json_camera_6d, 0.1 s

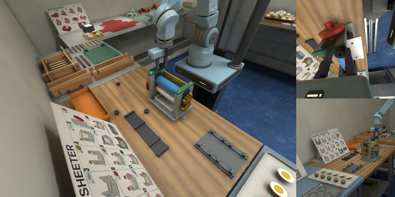R 78 -171 654, 6 71 70, 84 -41 35, 34. Base. Camera 539, -6 -71 -70
{"arm": {"position": [0.078, -0.171, 0.654], "rotation": [-0.534, -0.571, 0.623, 0.843, -0.408, 0.349], "gripper": 0.034}, "base": [0.000, 0.000, 0.000]}

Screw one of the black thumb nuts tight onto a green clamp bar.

{"arm": {"position": [0.078, -0.171, 0.654], "rotation": [-0.560, -0.553, 0.617, 0.826, -0.425, 0.369], "gripper": 0.000}, "base": [0.000, 0.000, 0.000]}
